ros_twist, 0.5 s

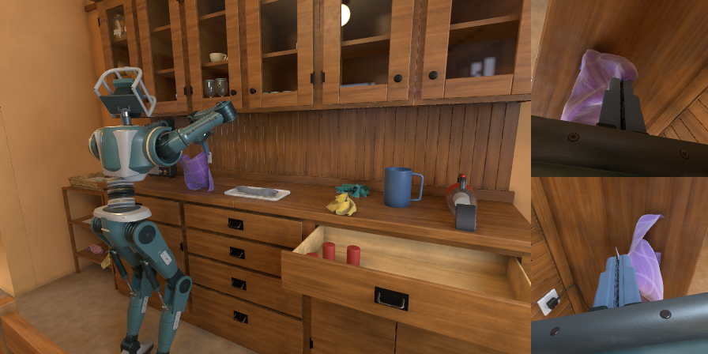R 415 -139 428, 44 8 -89, -88 -18 -45, 2. L 405 66 394, 33 -2 -94, 91 26 31, 2. Base. Camera -851 -1266 599, 85 50 -20, 50 -87 -3

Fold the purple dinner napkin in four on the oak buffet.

right_twist: {linear: {x: -0.010, y: 0.019, z: 0.024}, angular: {x: 0.00, y: 0.04, z: -0.36}}
right_gripper: {position: 0.003}
left_twist: {linear: {x: 0.028, y: 0.053, z: 0.071}, angular: {x: 0.16, y: -0.15, z: -0.43}}
left_gripper: {position: 0.003}
cmd_vel: {linear: {x: 0.000, y: 0.000}, angular: {z: 0.000}}
